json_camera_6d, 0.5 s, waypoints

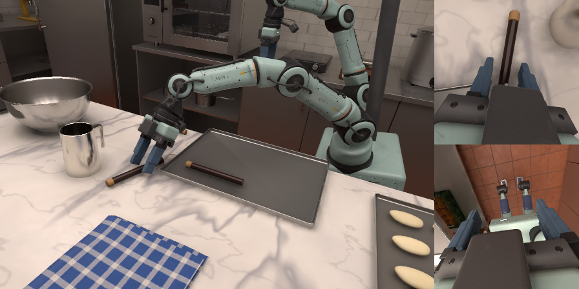R 197 -334 1136, -7 87 49, 43 -41 80, 94. L -196 51 750, -45 89 2, -73 -38 57, 44. Camera 448, 7 -87 -49
{"right": {"position": [0.197, -0.334, 1.136], "rotation": [-0.899, -0.269, 0.345, 0.432, -0.414, 0.801], "gripper": 0.094}, "left": {"position": [-0.196, 0.051, 0.750], "rotation": [-0.514, -0.235, -0.825, -0.732, -0.380, 0.565], "gripper": 0.044}}

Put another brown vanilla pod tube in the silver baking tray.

{"right": {"position": [0.197, -0.334, 1.136], "rotation": [-0.899, -0.269, 0.345, 0.432, -0.414, 0.801], "gripper": 0.094}, "left": {"position": [-0.197, 0.053, 0.751], "rotation": [-0.514, -0.237, -0.824, -0.732, -0.381, 0.565], "gripper": 0.014}}
